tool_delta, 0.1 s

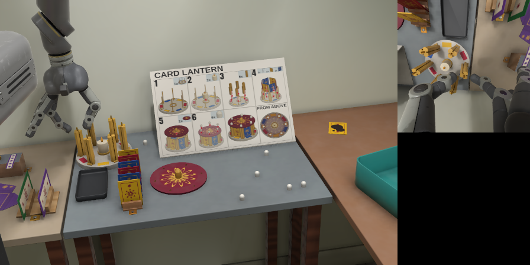R -370 576 1196, 2 100 2, -99 3 -14, 30, tips 0 -28 175, 30 118 163, 0 25 178, -30 115 165. Camera 688, -3 46 89, 100 6 0

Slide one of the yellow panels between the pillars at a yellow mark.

R501499495500500500501t500500500i500506494m500501500r500508494
